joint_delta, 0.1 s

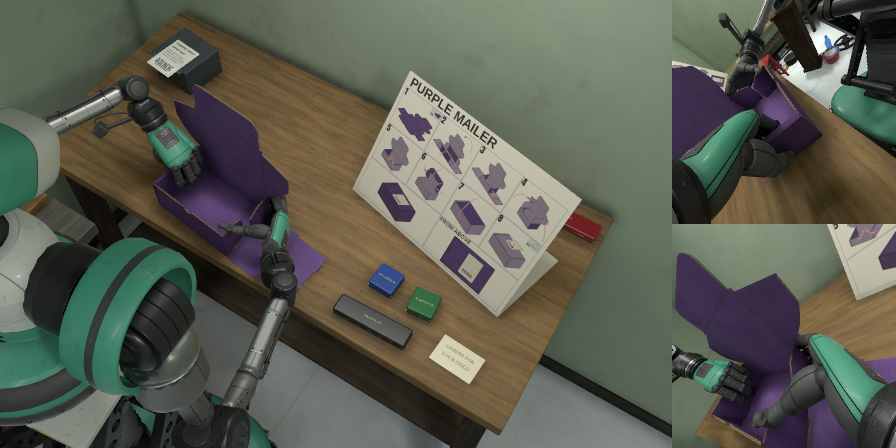R joints -11 15 -8 92 107 -30 -14, 446 -88 868, 24 96 -17, 97 -25 -3, 96, tips 26 -17 120, 21 112 121, 4 111 122, -12 108 121, -28 104 103. L joints 44 22 -46 62 80 -83 -90, 474 96 833, 1 -2 -100, 36 93 -1, 3, tips 17 -40 123, 23 -59 124, 4 -57 124, -12 -57 121, -27 -56 109. Torso joints 347. Base. Camera -241 -602 2103, 50 22 -84, 41 -91 0

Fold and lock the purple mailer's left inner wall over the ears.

R507552464525460535621500t492495498i501502498m500505498r500507495l500508494 L500496497486496504495497t504463477i497518493m501511495r500505498l501500500 B500500500
